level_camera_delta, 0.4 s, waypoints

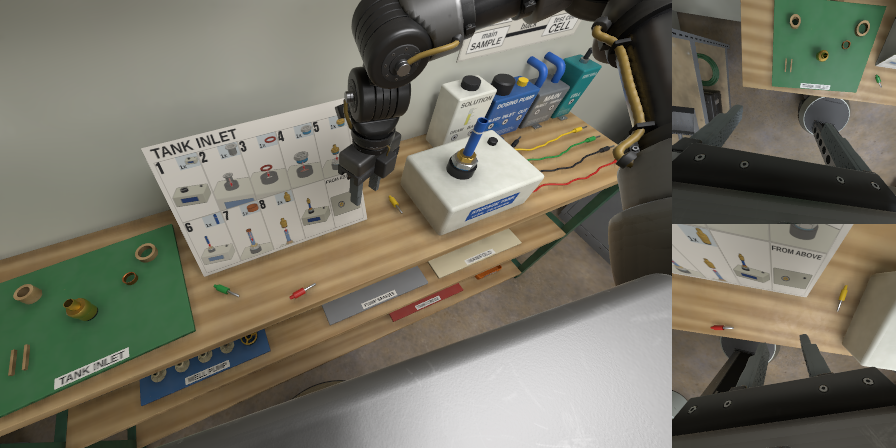R 58 449 393, -1 100 0, 70 1 72, 44. L -601 260 60, 0 100 0, 95 0 30, 110. Base. Camera 642, 0 82 57, 100 0 0

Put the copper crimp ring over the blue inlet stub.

R500500500 L500500499 B500500549
